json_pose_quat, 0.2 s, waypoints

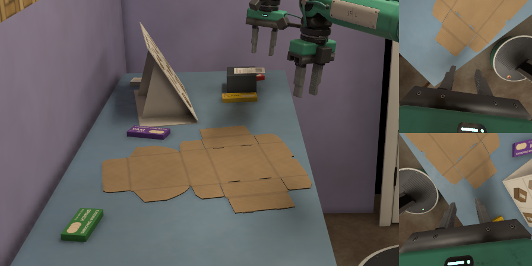R 545 -219 264, 12 1 -99, 86 -49 10, 42. L 550 211 268, 13 -1 -99, -87 -48 -11, 42. Base. Camera 1005 1595 727, -13 -92 -36, -99 16 -4
{"right": {"position": [0.545, -0.219, 0.264], "rotation": [0.027, 0.863, 0.502, 0.054], "gripper": 0.042}, "left": {"position": [0.550, 0.211, 0.268], "rotation": [0.030, -0.858, 0.509, -0.058], "gripper": 0.042}, "base": [0.000, 0.000, 0.000]}

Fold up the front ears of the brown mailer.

{"right": {"position": [0.547, -0.221, 0.212], "rotation": [0.018, 0.814, 0.580, 0.040], "gripper": 0.034}, "left": {"position": [0.553, 0.212, 0.215], "rotation": [0.025, -0.806, 0.590, -0.043], "gripper": 0.034}}
